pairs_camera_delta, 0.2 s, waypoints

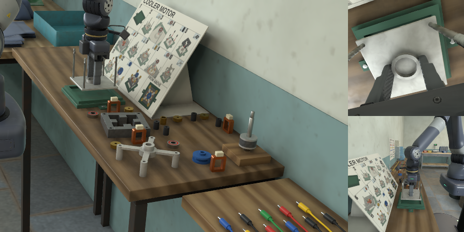R -238 -113 1723, -10 93 37, 46 37 -81, 42. Camera 1442, 10 -92 -37

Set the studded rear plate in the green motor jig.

position x=+0 y=+10 z=+4 rotation rx=+0.2 ry=+0.0 rz=+0.0 grip=-10
